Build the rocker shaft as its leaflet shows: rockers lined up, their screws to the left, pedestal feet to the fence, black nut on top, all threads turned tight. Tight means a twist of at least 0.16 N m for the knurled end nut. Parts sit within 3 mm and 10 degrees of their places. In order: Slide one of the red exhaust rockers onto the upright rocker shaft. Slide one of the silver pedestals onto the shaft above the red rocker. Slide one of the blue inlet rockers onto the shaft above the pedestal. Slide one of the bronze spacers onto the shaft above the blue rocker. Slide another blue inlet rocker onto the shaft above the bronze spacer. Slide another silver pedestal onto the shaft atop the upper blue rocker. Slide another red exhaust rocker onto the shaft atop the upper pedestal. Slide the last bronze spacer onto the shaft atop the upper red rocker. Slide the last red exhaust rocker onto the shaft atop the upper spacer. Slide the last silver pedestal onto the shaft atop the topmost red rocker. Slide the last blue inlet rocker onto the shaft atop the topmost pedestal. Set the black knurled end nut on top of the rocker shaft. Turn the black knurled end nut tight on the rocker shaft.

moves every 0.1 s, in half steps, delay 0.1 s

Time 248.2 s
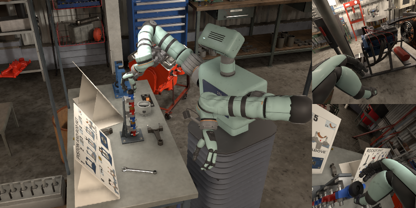C531 R459692601500600501417500556037t505510604i520561605m505560605e488633661 L529680453457588478454500589038t513486605i520435605m505436606e604631457

R546498500t505506500
R556496556498498500500t501502500
R527496569
R484496549i499493499m499494499
R456498498502500500500m500498499
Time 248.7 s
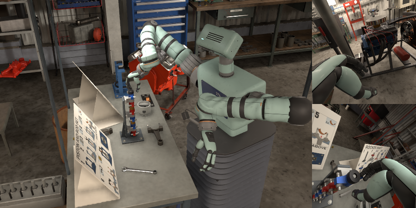C531 R466692606499600499417500555032t513518604i520562606m505562606e491634665 L528680453457588478454500589038t513486605i520435605m505436606e604632457

R450500448502498500500
R481500435m500501500
R520498449t511507500
R546498502500498500500
R554496558t501502500
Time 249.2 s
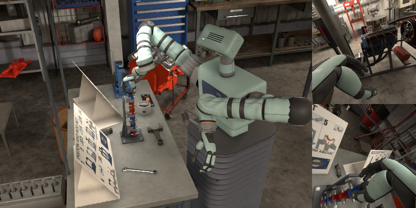C531 R462692596499600501416499554032t513517604i520561605m506563606e486632656 L528681452458588479454499589038t513486605i520435605m505436606e604631457

R527496571m499494499
R484496549m499494499
R456498496500500500500m500498500
R452500446
R483500437502498500500m500501500
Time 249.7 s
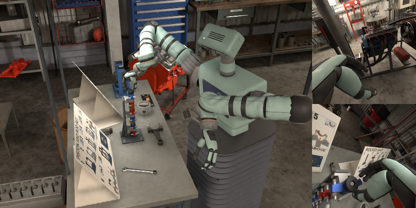C531 R461692605500600500415500553032t507516604i520561605m505560605e490635666 L529680454457588478454500589038t513486605i520435605m505436606e604631457

R522498451t511506500
R546498502t506505500
R552496558498498500500t501501500
R525496571m499493499
R484496549500500500500m500494499
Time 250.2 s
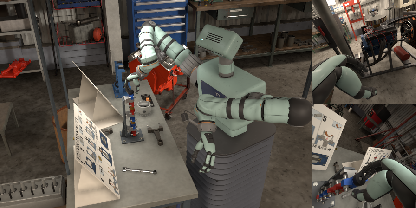C531 R466692603500600500414499551035t514518605i522566606m505564606e489634663 L527681452458588479454499589038t513486605i520435605m505436606e604632457

R456498496m500498500
R452500446500498500500e470478441
R483500435m500501500
R522496449500498502500t513504501
R546498500t510506500
